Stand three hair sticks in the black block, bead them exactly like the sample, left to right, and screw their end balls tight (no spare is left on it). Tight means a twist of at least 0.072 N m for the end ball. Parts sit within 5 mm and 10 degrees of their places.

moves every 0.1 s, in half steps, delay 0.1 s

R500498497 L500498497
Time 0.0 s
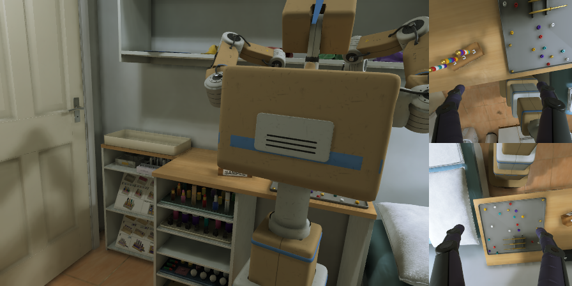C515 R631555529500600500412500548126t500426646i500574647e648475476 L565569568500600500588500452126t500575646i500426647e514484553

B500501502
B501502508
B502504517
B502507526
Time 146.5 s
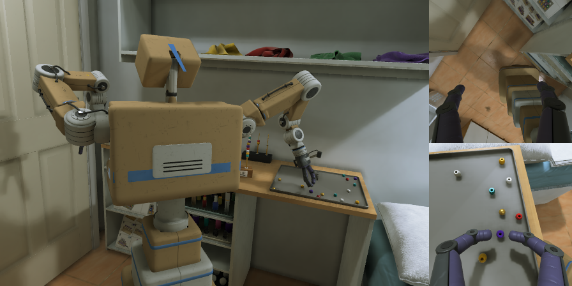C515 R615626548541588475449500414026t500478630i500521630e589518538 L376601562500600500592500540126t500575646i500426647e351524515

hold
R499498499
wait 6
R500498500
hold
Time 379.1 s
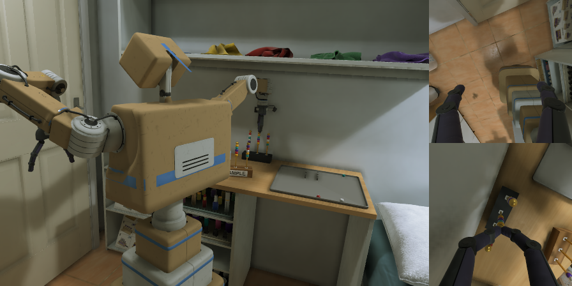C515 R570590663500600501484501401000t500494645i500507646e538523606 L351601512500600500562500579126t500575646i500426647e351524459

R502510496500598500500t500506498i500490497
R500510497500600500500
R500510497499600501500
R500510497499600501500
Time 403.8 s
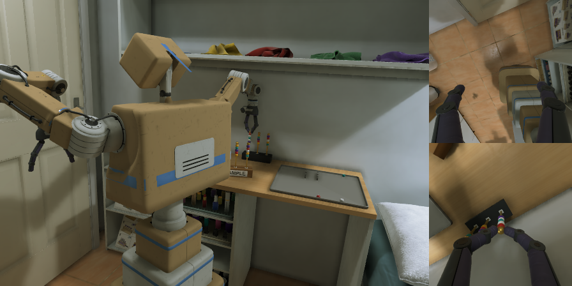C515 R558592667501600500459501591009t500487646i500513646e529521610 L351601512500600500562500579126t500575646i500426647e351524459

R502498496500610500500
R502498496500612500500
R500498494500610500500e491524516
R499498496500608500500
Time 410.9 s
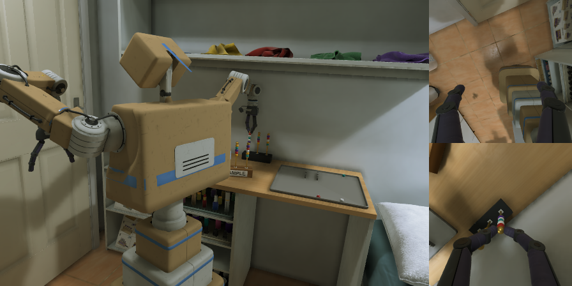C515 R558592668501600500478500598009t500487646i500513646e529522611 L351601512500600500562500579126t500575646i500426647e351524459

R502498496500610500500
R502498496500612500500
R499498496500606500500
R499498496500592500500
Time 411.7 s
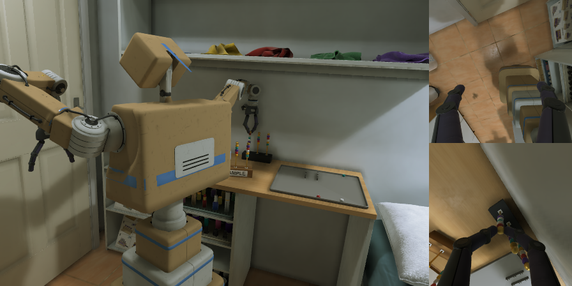C515 R558592668500600499585500553011t500487646i500513646e526531616 L351601512500600500562500579126t500575646i500426647e351524459

R499496496t500495500i500505500
R499496496i500504500
hold
hold
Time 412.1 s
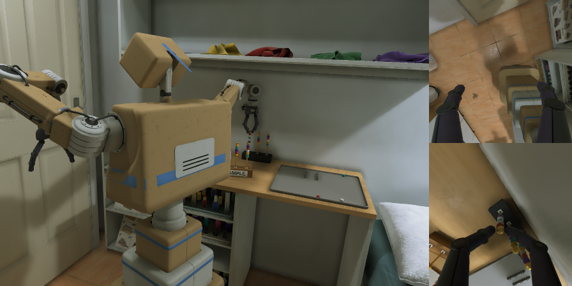C515 R558592668500600499584500554020t500481646i500518646e526531616 L351601512500600500562500579126t500575646i500426647e351524459

R500496497500496500500t500499500i500501500
R500494497500476500500
R500490494500450500500
R500486494501420501500
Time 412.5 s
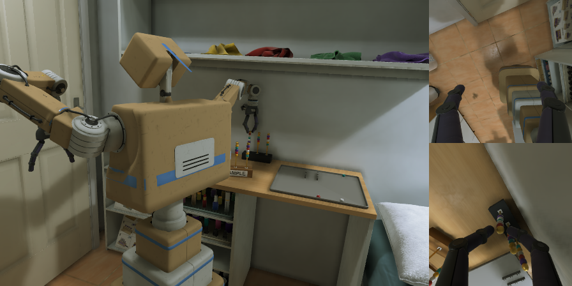C515 R558592668500600499574500567022t500481646i500519646e526529615 L351601512500600500562500579126t500575646i500426647e351524459

R499482496501398501500
R500482497500392500500
R499484496500392500500
R499488496500390500500
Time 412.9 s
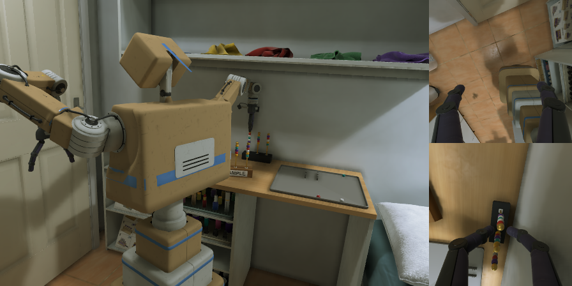C515 R558589668500600499507501600022t500480646i500519646e527523612 L351601512500600500562500579126t500575646i500426647e351524459

R500490497500386500500t500504500i500496500
R502492496500388500500
R502494496501390501500t500504500i500496500
R500496497501390501500t500504500i500496500
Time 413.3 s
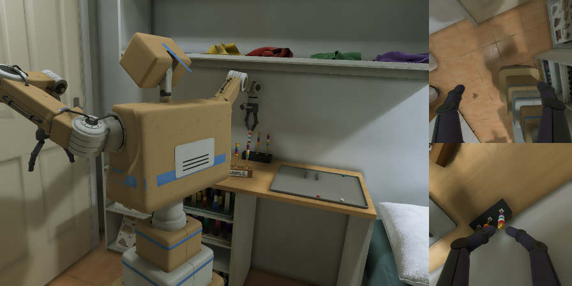C515 R558588667501600499433501574015t500484646i500516646e528519609 L351601512500600500562500579126t500575646i500426647e351524459

R500496497501388499500t500504500i500496500
R499496496501388499500t500504500i500496500
R499496496500390500500t500504500i500496500
R502496496500390500500t500504500i500496500
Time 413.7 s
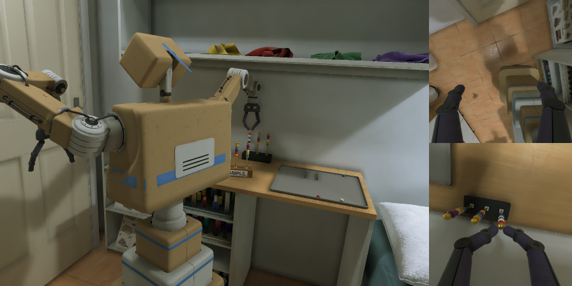C515 R557588667501600500400501501006t500489646i500511646e528516607 L351601512500600500562500579126t500575646i500426647e351524459

R502496496501390501500t500504500i500496500
R500496497501388501500t500504500i500496500
R500496497500388500500t500504500i500496500
R500498497500390500500t500501499i500498499
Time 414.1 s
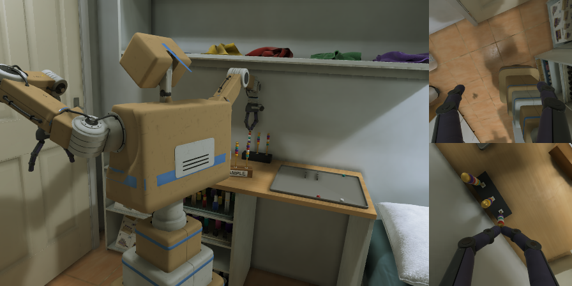C515 R558588667500600500430501429000t500493646i500508647e529516607 L351601512500600500562500579126t500575646i500426647e351524459

R500498497500388500500t500505498i500492497e511520509
R500498497501390501500t500504499i500494498
R500496494501392501500
R500496494501410501500t500503499i500495498
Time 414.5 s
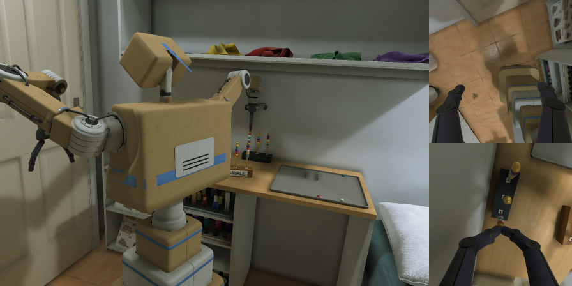C515 R558588667500600501503501400000t500494646i500507647e531519608 L351601512500600500562500579126t500575646i500426647e351524459

R500496497500432500500t500504498
R500498497500462500500i500494497
Ri500494498
hold
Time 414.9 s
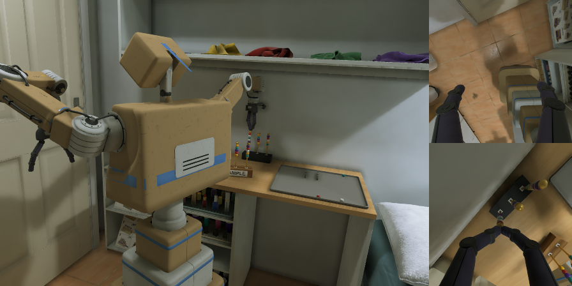C515 R558588667500600500535500406000t500494646i500507647e533521608 L351601512500600500562500579126t500575646i500426647e351524459

Rt500503499i500495498
hold
R500496497
Rt500503498
hold
R500500497
R499504499t500503499
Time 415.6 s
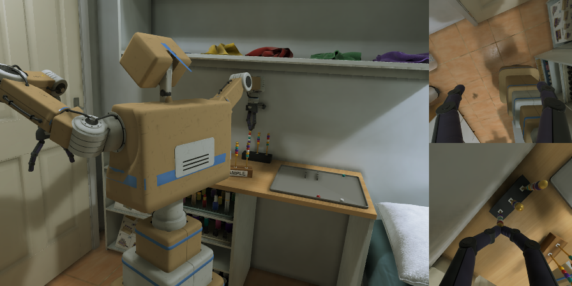C515 R558588668500600500534501406000t500494646i500507647e533521608 L351601512500600500562500579126t500575646i500426647e351524459

R499506499
R500506497t500502499i500496498
R502508496t500505497i500492496
R502512496499504499500
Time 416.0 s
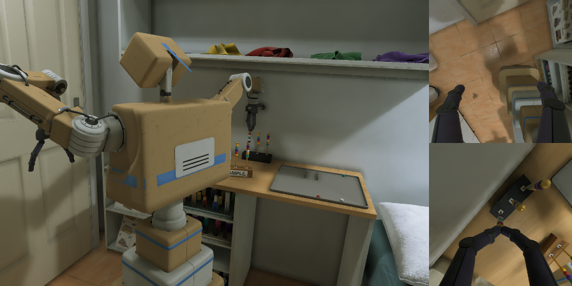C515 R558590668500600501534501406000t500494646i500507646e532522609 L351601512500600500562500579126t500575646i500426647e351524459

R500512497497520500500t500506498
R500512497499540501500
R503510497501564501500i500491497
R503512497500582500500t500506498
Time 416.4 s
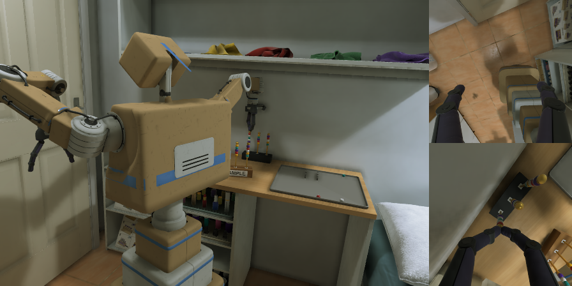C515 R557590668500600500515500401000t500494645i500507646e532521609 L351601512500600500562500579126t500575646i500426647e351524459

R500512497499588501500
R502512496499592501500
R503512497500592500500
R503512497499592499500
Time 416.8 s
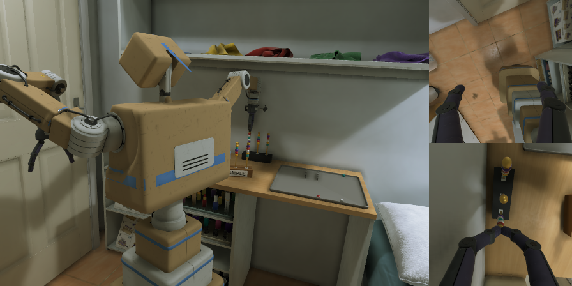C515 R558590668500600501454500411000t500494646i500507646e530518608 L351601512500600500562500579126t500575646i500426647e351524459

R500512497499592501500
R500512497499588501500
R502512496499576501500
R502510496499556499500
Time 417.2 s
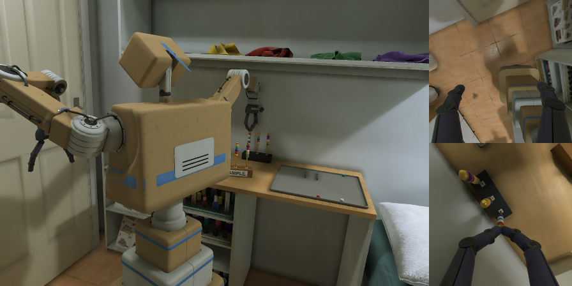C515 R557590668500600501410500456000t500494646i500507646e529517607 L351601512500600500562500579126t500575646i500426647e351524459

R502510496500532500500
R502512496499512501500
hold
hold
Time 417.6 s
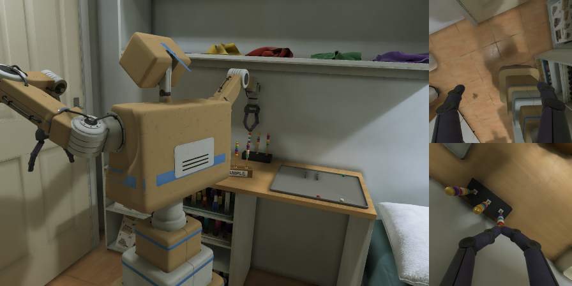C515 R557590668500600501403500474000t500494646i500507646e529517607 L351601512500600500562500579126t500575646i500426647e351524459

R503516497500522500500
R503520497500546500500
R503524497499570501500
R503526497499588501500
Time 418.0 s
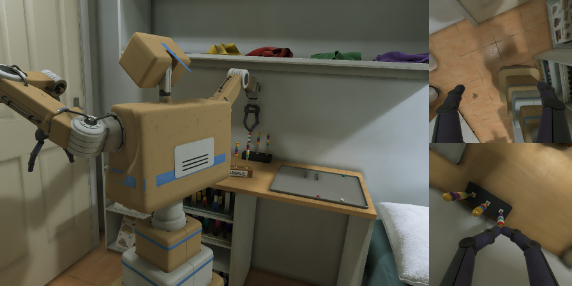C515 R557590668500600502400500495000t500494646i500507646e529517607 L351601511500600500562500579126t500575646i500426647e351524459

R503528497497600500500
R503526497496598501500
R503526497497598503500
R504526496499600501500
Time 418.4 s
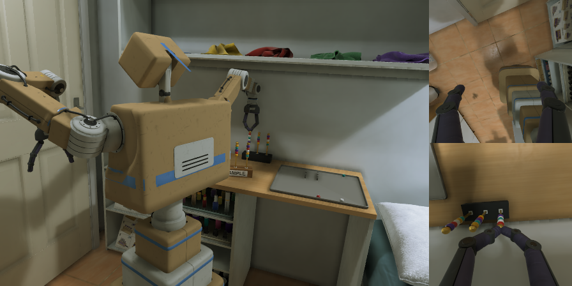C515 R557590668501600501420500560000t500494645i500508646e529519609 L351601511500600500562500579126t500575646i500426647e351524459

R504526496499598501500
R503526497497602503500
R503526497497600503500e499524514
R503526497497600503500e499522511
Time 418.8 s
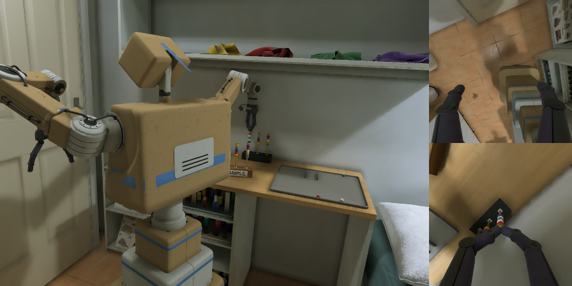C515 R557590668501600501478499597000t500494645i500508646e529522610 L351601511500600500562500579126t500575646i500426647e351524459

R504526496497600503500
R504526496497598503500
R506526498497582500500
R504526496497564500500t500507497i500488496
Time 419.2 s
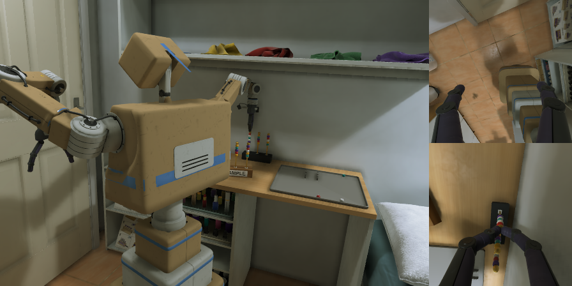C515 R557590668500600501544499590000t500494646i500508646e528525613 L351601511500600500562500579126t500575646i500426647e351524459

R504524496499536501500
R504524496497514503500t500508497i500485494
hold
Rt500509496i500483493
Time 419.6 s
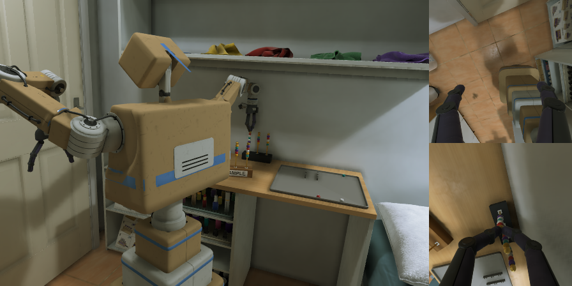C515 R557590668501600501563499578000t500494645i500509647e527526614 L351601511500600500562500579126t500575646i500426647e351524459

R506522498
R504510499t500505498i500488495
R503500497t500497500i500498498
R503494497t500491501i500505500
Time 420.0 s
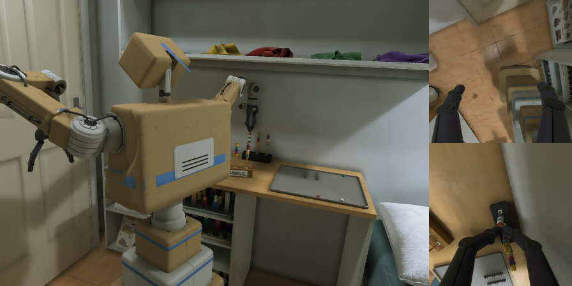C515 R557590668500600500563500578000t500494645i500509647e527527614 L351601512500600500562500579126t500575646i500426647e351524459

R502490496t500490501i500507500
R500486494t500490501
R498486494t500496501
R499488496t500499500
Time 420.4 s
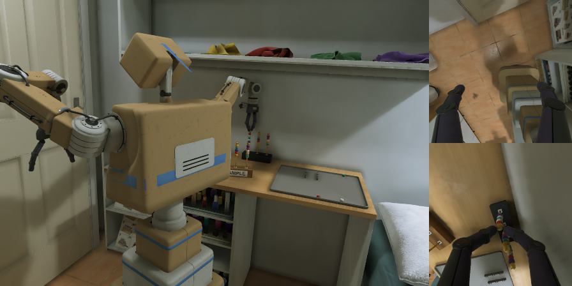C515 R558589668500600499563500578015t500483646i500515646e526526614 L351601512500600500562500579126t500575646i500426647e351524459

R500488497t500497500i500505500
R500484497
R499478493i500503500
R498470486
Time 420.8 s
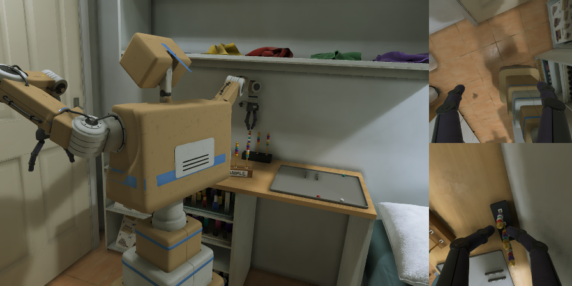C515 R557586668500600499563500578022t500480646i500519646e526525614 L351601512500600500562500579126t500575646i500426647e351524459

R494464481
R493470480
R495478483
R497490487
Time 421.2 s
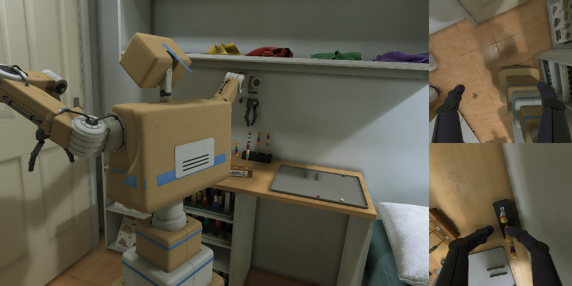C515 R556581665500600500563500578023t500480646i500519646e525521611 L351601512500600500562500579126t500575646i500426647e351524459

R499494493
R499496496
hold
hold
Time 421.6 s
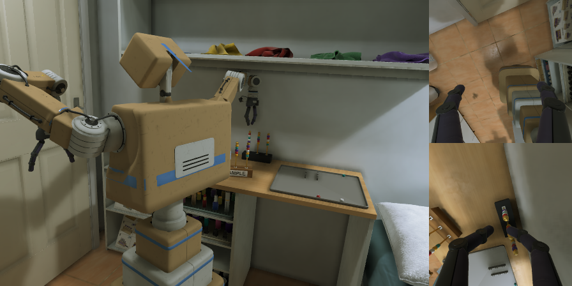C515 R556580664500600499563500578023t500480646i500519646e525520611 L351601512500600500562500579126t500575646i500426647e351524459

R512496492t500488500i500512500
R528494486t500481500i500519500
R551492476t500484500
R571490469i500510500
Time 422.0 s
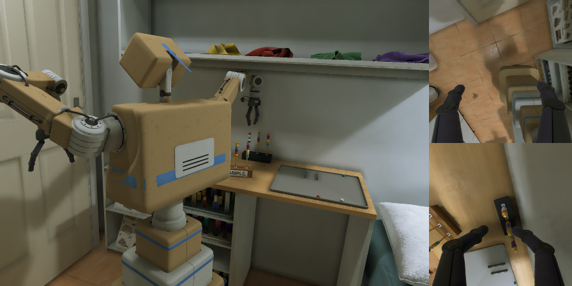C515 R562579662500600500563500578054t500464646i500534646e528521610 L351601512500600500562500579126t500575646i500426647e351524459

R581490465
R581488468
R561490475
R536494484
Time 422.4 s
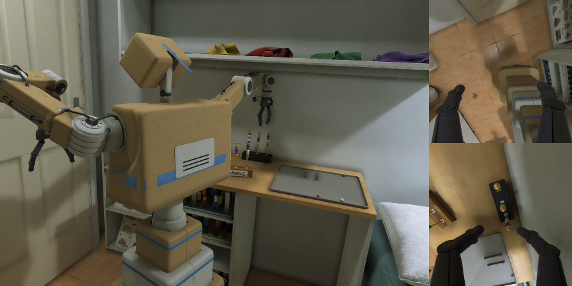C515 R577577656499600500563501578059t500462646i500538647e536526609 L351601512500600500562500579126t500575646i500426647e351524459

R518496490
hold
hold
hold
R507500483
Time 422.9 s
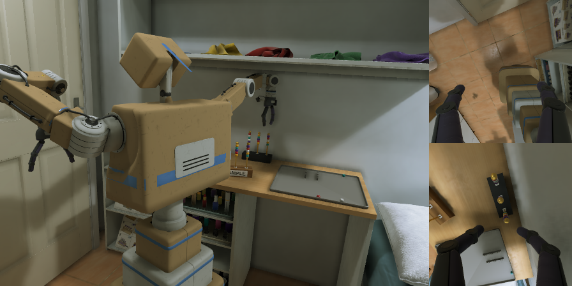C515 R580577656500600499563500578059t500462646i500538647e537527609 L351601512500600500562500579126t500575646i500426647e351524459

R519502467
R535506443
R547512421
R555516408
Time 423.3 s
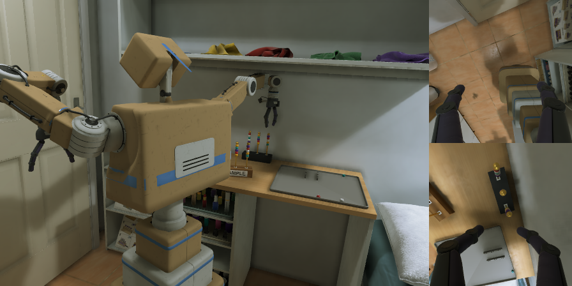C515 R585579648500600500563500578060t500462646i500538647e541522603 L351601512500600500562500579126t500575646i500426647e351524459

R558518403e544472442
R555516405e543476437
R552514411e539486444
R539510433e528496462
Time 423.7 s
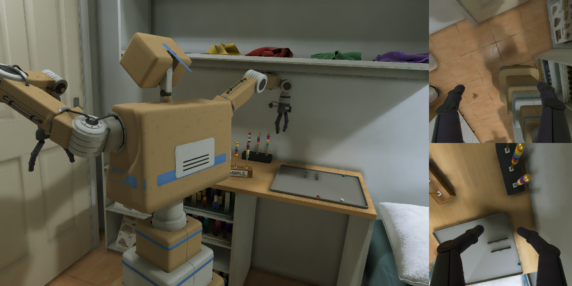C515 R597583629499600501563500578060t500462646i500538647e551517590 L351601512500600500562500579126t500575646i500426647e351524459

R525506456e515500478
R511502477e506502492
R505498490
hold
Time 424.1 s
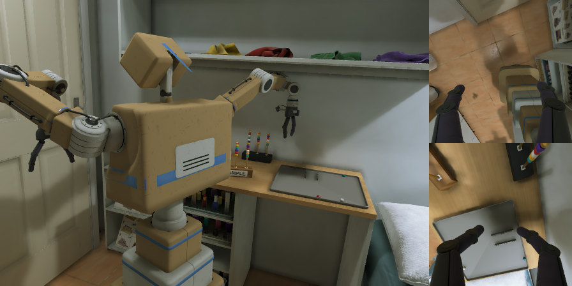C515 R601585621500600500563500578060t500462646i500538647e553517587 L351601512500600500562500579126t500575646i500426647e351524459

hold
hold
hold
hold
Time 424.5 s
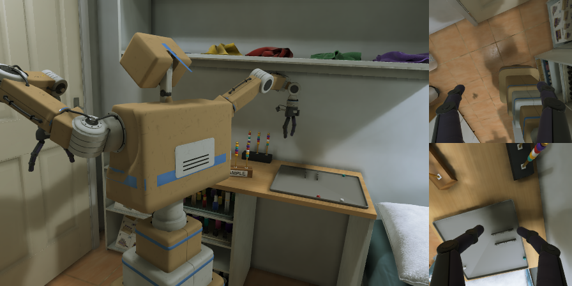C515 R602585621500600499563500578060t500462646i500538647e553517587 L351601512500600500562500579126t500575646i500426647e351524459

hold
hold
hold
hold
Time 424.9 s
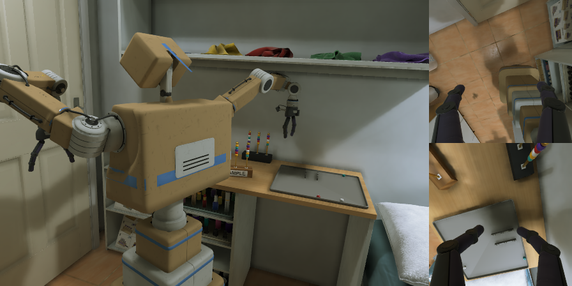C515 R602585621500600499563500578060t500462646i500538647e553517587 L351601512500600500562500579126t500575646i500426647e351524459

hold
